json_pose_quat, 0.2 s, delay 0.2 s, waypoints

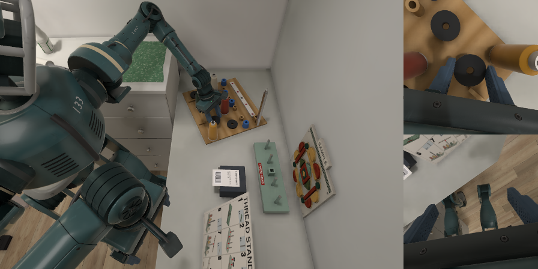R 399 -99 374, 0 0 -100, 0 -100 0, 110. L 320 456 60, 33 -9 -94, -26 -97 0, 48. Base. Camera 553 -143 858, -26 51 -82, 91 41 -4
{"right": {"position": [0.399, -0.099, 0.374], "rotation": [0.000, -1.000, 0.000, 0.000], "gripper": 0.110}, "left": {"position": [0.320, 0.456, 0.060], "rotation": [0.023, 0.976, -0.130, 0.175], "gripper": 0.048}, "base": [0.000, 0.000, 0.000]}

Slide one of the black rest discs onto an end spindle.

{"left": {"position": [0.361, 0.456, 0.091], "rotation": [0.020, 0.977, -0.126, 0.170], "gripper": 0.044}}
